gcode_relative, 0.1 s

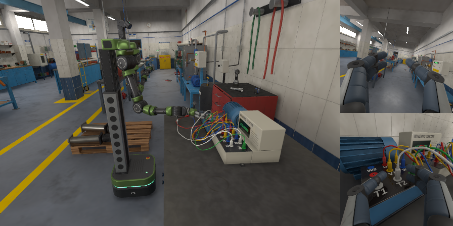R 686 -511 1043, 85 -53 -7, -52 -85 11, 41, tips 0 -30 145, 12 29 146, -12 28 146. L 206 690 1329, -18 89 42, 98 15 11, 40, tips 0 29 146, 12 -28 147, -12 -28 146. Base. Camera 336 -1722 1531, 5 94 -35, 100 -7 -3

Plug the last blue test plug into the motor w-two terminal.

T1 G91 G1 X-10.7 Y13.1 Z2.0 A4.9 B2.0 C0.5 S40.5
T2 G91 G1 X0.0 Y0.0 Z0.0 A0.0 B0.0 C0.0 S39.9
